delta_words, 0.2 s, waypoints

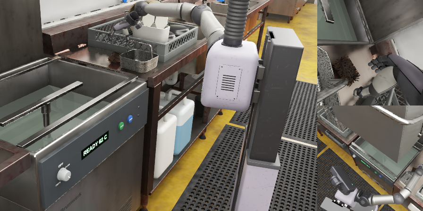R -156 512 1731, -3 99 16, -100 -4 5, 63, tips 13 1 105, 18 77 106, 3 77 106, -11 77 102. Camera 828, 3 44 90, 100 -7 0

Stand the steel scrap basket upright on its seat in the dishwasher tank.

R right 17 up 20 near 4 tipaway 10 ccw 7 tipleft 1 open 1t500499500i500500500m500500500r500500500
